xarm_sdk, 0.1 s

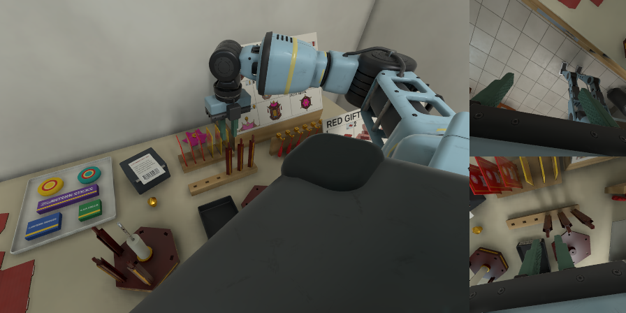R 476 -382 990, 0 1 -100, -33 -94 -1, 24. L 279 403 1147, 0 0 -100, 0 -100 0, 110. Base. Head -45 46. Camera 124 -57 1395, 49 -49 -72, -71 -71 0
right.set_servo_cartesian([475.6, -382.2, 990.1, -179.4, 0.4, -19.1])
right.set_gripper_position(183)
left.set_servo_cartesian([279.3, 402.7, 1147.0, -179.8, -0.3, 0.1])
left.set_gripper_position(850)
base.move(0.0, 0.0, 0.0)
head.move(-45.0, 46.3)

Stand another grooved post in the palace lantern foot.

right.set_servo_cartesian([475.6, -382.1, 987.1, -179.4, 0.4, -19.1])
left.set_servo_cartesian([279.4, 402.7, 1147.0, -179.8, -0.3, 0.1])
